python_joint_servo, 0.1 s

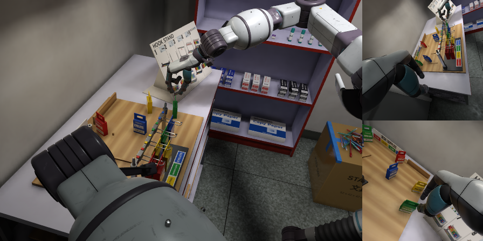R joints 141 70 -123 115 60 -46 52, 723 -350 130, 5 2 -100, 99 12 6, 5, tips 22 40 153, 24 76 155, 9 54 92. L joints 135 69 -101 103 112 -59 -26, 711 332 253, 0 0 -100, -57 82 0, 11, tips 21 -36 153, 23 -81 155, 9 -54 93. Torso joints 419. Base. Camera 482 660 756, 16 -78 -60, -96 -26 8
right.servo_j([2.454, 1.229, -2.145, 2.011, 1.053, -0.796, 0.900])
right.gripper.move(0.005)
right.move_thumb(0.022, 0.040, 0.153)
right.move_index(0.024, 0.076, 0.155)
right.move_middle(0.009, 0.054, 0.092)
left.servo_j([2.350, 1.213, -1.757, 1.790, 1.948, -1.027, -0.457])
left.gripper.move(0.011)
left.move_thumb(0.021, -0.036, 0.153)
left.move_index(0.023, -0.081, 0.155)
left.move_middle(0.009, -0.054, 0.093)
torso.move(0.419)
base.move(0.000, 0.000, 0.000)

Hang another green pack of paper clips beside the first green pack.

right.servo_j([2.425, 1.223, -2.144, 2.011, 1.011, -0.790, 0.942])
right.gripper.move(0.000)
right.move_thumb(0.021, 0.045, 0.153)
right.move_index(0.024, 0.072, 0.155)
right.move_middle(0.009, 0.054, 0.093)
left.gripper.move(0.012)
left.move_thumb(0.022, -0.035, 0.153)
